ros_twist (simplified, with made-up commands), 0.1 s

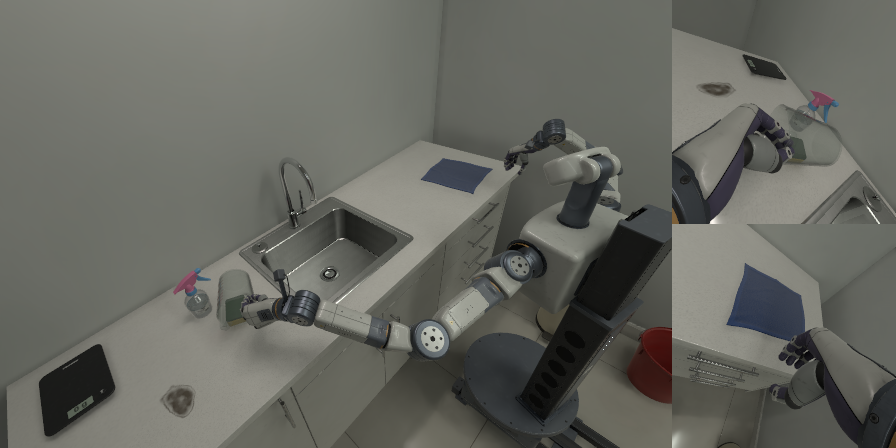R 437 -287 1027, 0 0 -100, 100 0 0, 39, tips 14 20 124, 21 74 125, 4 74 125, -12 75 122, -28 77 109. L 404 908 1040, 90 1 -43, 3 -100 4, 0, tips 17 -41 123, 21 -53 125, 5 -51 124, -11 -40 118, -28 -50 109. Camera -284 906 1755, 72 -32 -61, -48 -87 -12

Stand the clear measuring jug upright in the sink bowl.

right_twist: {linear: {x: 0.000, y: 0.000, z: 0.000}, angular: {x: 0.00, y: 0.00, z: 0.00}}
right_gripper: {position: 0.039}
right_thumb: {thumb_x: 0.000, thumb_y: 0.000, thumb_z: 0.000}
right_index: {index_x: 0.000, index_y: 0.000, index_z: 0.000}
right_middle: {middle_x: 0.000, middle_y: 0.000, middle_z: 0.000}
right_ring: {ring_x: 0.000, ring_y: 0.000, ring_z: 0.000}
right_little: {little_x: 0.000, little_y: 0.000, little_z: 0.000}
left_twist: {linear: {x: -0.060, y: -0.008, z: -0.005}, angular: {x: 0.01, y: 0.02, z: -0.42}}
left_gripper: {position: 0.000}
left_thumb: {thumb_x: 0.000, thumb_y: 0.000, thumb_z: 0.000}
left_index: {index_x: 0.000, index_y: 0.000, index_z: 0.000}
left_middle: {middle_x: 0.000, middle_y: 0.000, middle_z: 0.000}
left_ring: {ring_x: 0.000, ring_y: 0.000, ring_z: 0.000}
left_little: {little_x: 0.000, little_y: 0.000, little_z: 0.000}
